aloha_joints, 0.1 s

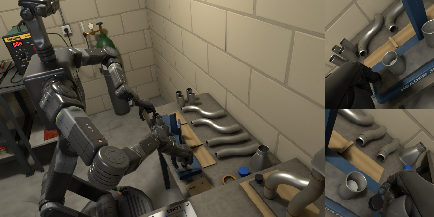R joints 46 65 -81 112 21 -50 72, 413 -293 65, 0 0 -100, 100 0 0, 33, tips 15 14 124, 15 80 126, 6 43 74, -10 40 66, -21 39 60. L joints 67 43 -112 121 14 -72 102, 366 140 67, 0 0 -100, -100 0 0, 30, tips 15 -14 124, 17 -74 125, 7 -43 74, -10 -40 66, -22 -40 59. Torso joints 368. Base. Camera 181 -1060 876, 19 82 -53, 94 -31 -13
[1.164, 0.757, -1.958, 2.116, 0.239, -1.259, 1.780, 0.31, 0.015, -0.014, 0.124, 0.017, -0.074, 0.125, 0.007, -0.043, 0.074, -0.010, -0.040, 0.066, -0.022, -0.040, 0.059, 0.796, 1.139, -1.421, 1.960, 0.370, -0.874, 1.264, 0.34, 0.015, 0.014, 0.124, 0.015, 0.080, 0.126, 0.006, 0.043, 0.074, -0.010, 0.040, 0.066, -0.021, 0.039, 0.060, 0.368, 0.000, 0.000, 0.000]

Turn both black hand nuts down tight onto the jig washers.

[1.183, 0.804, -1.962, 2.094, 0.252, -1.200, 1.752, 0.32, 0.015, -0.014, 0.124, 0.015, -0.077, 0.125, 0.007, -0.043, 0.074, -0.010, -0.041, 0.066, -0.022, -0.040, 0.059, 0.797, 1.139, -1.421, 1.959, 0.372, -0.873, 1.262, 0.34, 0.015, 0.014, 0.124, 0.015, 0.080, 0.126, 0.006, 0.043, 0.074, -0.010, 0.040, 0.065, -0.021, 0.039, 0.060, 0.368, 0.000, 0.000, 0.001]
